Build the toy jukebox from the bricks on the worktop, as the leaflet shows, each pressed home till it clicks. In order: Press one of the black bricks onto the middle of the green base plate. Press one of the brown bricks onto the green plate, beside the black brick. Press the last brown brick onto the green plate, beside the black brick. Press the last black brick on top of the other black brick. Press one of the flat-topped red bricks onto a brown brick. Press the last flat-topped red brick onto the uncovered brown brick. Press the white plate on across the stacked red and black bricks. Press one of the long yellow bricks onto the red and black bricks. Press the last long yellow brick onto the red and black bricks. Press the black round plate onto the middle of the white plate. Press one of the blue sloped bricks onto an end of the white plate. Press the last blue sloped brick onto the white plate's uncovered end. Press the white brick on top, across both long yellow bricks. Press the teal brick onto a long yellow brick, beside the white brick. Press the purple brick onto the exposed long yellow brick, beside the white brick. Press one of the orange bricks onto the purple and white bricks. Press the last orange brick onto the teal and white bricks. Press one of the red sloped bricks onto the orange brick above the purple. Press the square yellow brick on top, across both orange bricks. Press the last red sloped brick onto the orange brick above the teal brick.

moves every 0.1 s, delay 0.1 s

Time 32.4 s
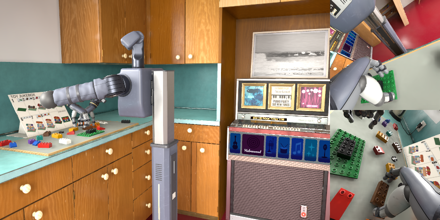C508 R368594749500600500427500432076t515501624i524592625m506593625r490540566l478539559e451529806 L370583692500600500400500506057t515490625i524419626m506418626r490460566l478461560e355537623

L476490473500465499500
L476492474500464500500
L479494477500469500500
R500500499 L484496482500477500500
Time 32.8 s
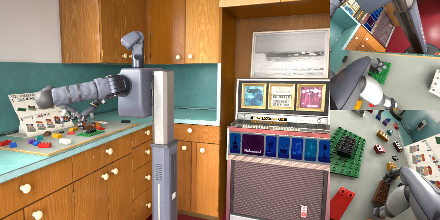C508 R368595749500600500427500432076t515501624i524592625m506593625r490540566l478539559e451530806 L360579680500600500411500455085t515503625i524404625m506403625r490460566l478461560e359534601

L491498490500486500500
L497500497500494500500
hold
L500500500
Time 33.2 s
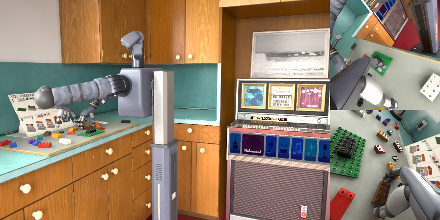C508 R368595749500600500427500432076t515501624i524592625m506593625r490540566l478539559e451530806 L357579676501600500420500440085t515503625i524403625m506403625r490460566l478461560e362533592

Ri500499500m500499500
Rt500505500i500495500m500495500 L494501503500496500500
Ri500494500 L484503510500488500500e498497503
Rt500505500i500495500m500495500 L472505518500479500500
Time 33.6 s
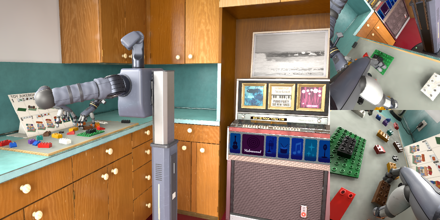C508 R368595749500600500427500432071t515503624i524589625m506590625r490540566l478539559e451530806 L355579677501600500423500436085t515503625i524403625m506403625r490460566l478461560e362533592

Rt500504500i500495500m500495500 L461505525500471501500
Rt500504500i500495500m500495500 L456506529500466501500
Rt500504500i500495500m500495500 L454507530500464500500
R500497500t500499500i499500500m500495500 L454508530500464500500e493500519
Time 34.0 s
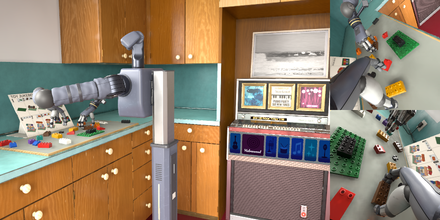C508 R367595749500600500427500432061t515507624i524584625m506584625r490540566l478539559e451530806 L338582688501600499458500409085t515503625i524403625m506403625r490460566l478461560e360534597

R500492500t500505500i499498500m500498500 L454508530500464501500e493497520
R501484500t501516499i499493500m500495499r500501498l501500498 L460507526501468502500e494497518
R501476500t501526497i499488499m500491498r500500497 L470507520501476502500
R502475498500494500500t501526497i499488499m500489498l501500497 L482505512500485501500
